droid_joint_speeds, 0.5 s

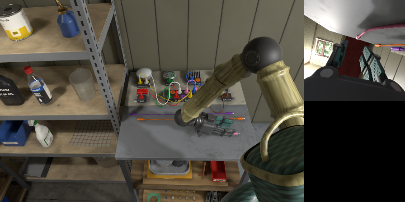R joints 130 -9 30 109 -52 -99 -6, 564 -127 875, -25 -92 -31, 97 -26 -1, 45. Torso joints 510. Base. Camera -71 274 1845, 68 -5 -73, -17 -98 -9

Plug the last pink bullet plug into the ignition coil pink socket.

[-0.01, 0.01, -0.02, 0.02, -0.02, 0.02, 0.01, 0.80, 0.000, 0.000, 0.000, 0.000]
